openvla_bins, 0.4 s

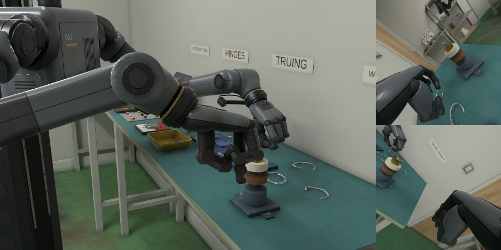R 83 81 564, 32 94 9, 92 -33 21, 0, tips 23 44 81, 24 48 124, 6 44 75, -13 40 67. L 231 65 979, 25 96 13, -31 -5 95, 7, tips 17 -30 108, 25 -63 109, 6 -44 75, -13 -40 66. Camera 433, -1 -96 -27

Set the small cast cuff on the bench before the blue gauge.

127 128 127 128 128 128 0 128 128 128 128 128 128 128 128 128 128 128 128 147 156 126 152 114 168 18 128 128 128 128 128 128 128 128 128 128 128 128
